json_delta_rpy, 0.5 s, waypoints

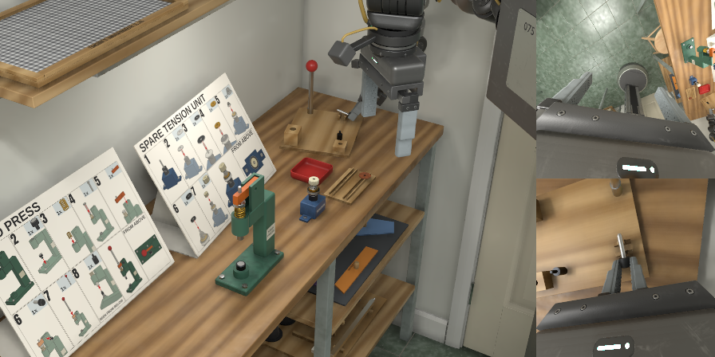R 163 -793 30, 42 -27 -87, -54 -84 0, 17. L 576 262 618, 0 0 -100, 0 -100 0, 110. Camera 1035 1192 1189, -25 -80 -54, -96 29 0

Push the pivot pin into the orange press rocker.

{"right": {"position": {"x": 91.9, "y": 148.1, "z": 64.0}, "rotation": {"roll": 18.2, "pitch": -7.9, "yaw": -2.7}, "grip": 0.00}, "left": {"position": {"x": -0.1, "y": 0.6, "z": 0.0}, "rotation": {"roll": 0.0, "pitch": 0.0, "yaw": 0.1}}}
